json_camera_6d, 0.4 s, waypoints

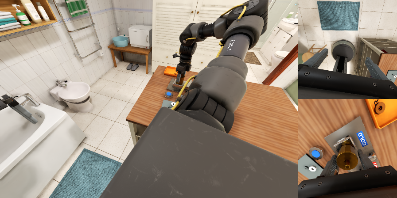R 222 -145 778, 0 69 72, 64 -55 53, 60. L -354 93 269, 0 70 72, 52 -61 60, 110. Base. Head -59 46. Camera 543, 0 -70 -72
{"right": {"position": [0.222, -0.145, 0.778], "rotation": [-0.767, -0.464, 0.442, 0.641, -0.551, 0.534], "gripper": 0.060}, "left": {"position": [-0.354, 0.093, 0.269], "rotation": [-0.857, -0.369, 0.360, 0.516, -0.614, 0.597], "gripper": 0.110}, "base": [0.000, 0.000, 0.000], "head": [-1.028, 0.800]}

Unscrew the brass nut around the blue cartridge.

{"right": {"position": [0.221, -0.145, 0.779], "rotation": [-0.070, -0.716, 0.695, 0.998, -0.049, 0.049], "gripper": 0.060}, "left": {"position": [-0.354, 0.093, 0.270], "rotation": [-0.857, -0.369, 0.360, 0.516, -0.615, 0.597], "gripper": 0.110}, "base": [0.000, 0.000, 0.000], "head": [-1.028, 0.800]}
